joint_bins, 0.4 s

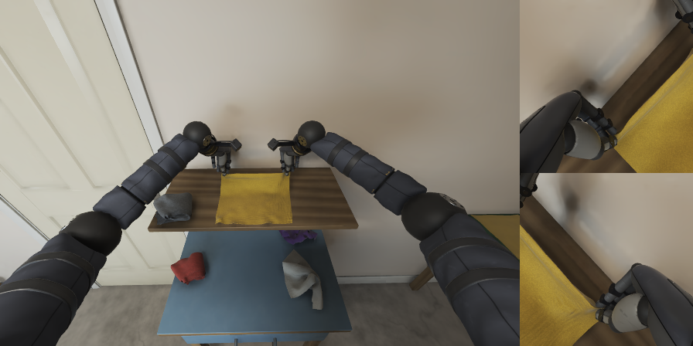R joints 76 20 -67 64 -125 66 -154, 722 -96 1192, -1 0 -100, 96 27 0, 0, tips 14 37 125, 21 49 125, 4 48 126, -12 47 122, -28 49 109. L joints 67 20 -51 67 44 -73 20, 719 125 1193, 0 0 -100, -97 25 0, 0, tips 15 -38 125, 21 -51 126, 4 -51 126, -12 -47 122, -28 -49 109. Torso joints 915. Base. Head 0 38. Camera 137 0 1639, 79 0 -62, 0 -100 0

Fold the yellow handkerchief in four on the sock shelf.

129 125 128 122 129 127 125 0 128 128 128 128 128 128 128 128 128 128 128 128 128 128 128 130 126 128 123 128 129 126 0 128 128 128 128 128 128 128 128 128 128 128 128 128 128 128 128 128 128 128 128 128
